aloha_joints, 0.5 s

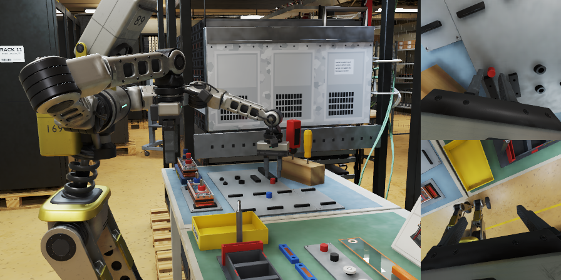R joints -8 105 32 134 -63 96 -129, 273 -296 230, 0 0 -100, 0 -100 0, 110. L joints 94 17 -123 44 -63 71 -90, 603 211 35, 0 0 -100, -93 36 0, 34. Torso joints 430. Base. Camera 339 -1243 424, 3 98 -17, 100 -3 -2
[1.639, 0.301, -2.146, 0.768, -1.107, 1.244, -1.569, 0.31, -0.145, 1.828, 0.565, 2.345, -1.098, 1.674, -2.249, 1.00, 0.430, 0.000, 0.000, 0.000]

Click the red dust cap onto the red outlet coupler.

[1.597, 0.289, -2.144, 0.739, -1.115, 1.218, -1.580, 0.31, -0.145, 1.828, 0.565, 2.345, -1.099, 1.674, -2.249, 1.00, 0.430, 0.000, 0.000, 0.000]
